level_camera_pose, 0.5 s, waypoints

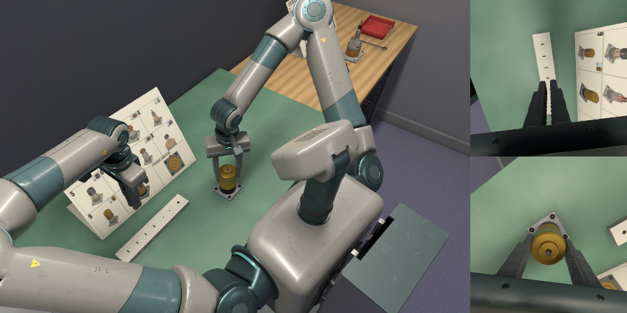R -18 859 694, 0 100 0, -98 0 -22, 57. L -268 765 518, 0 100 0, -81 0 59, 7. Camera 1802, 1 74 67, 100 -1 0
R495715423500600500402500478057 L433691379500600500419500559007

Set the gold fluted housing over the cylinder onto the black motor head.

R495715423500600500405500530047 L433691379500600500419500559009
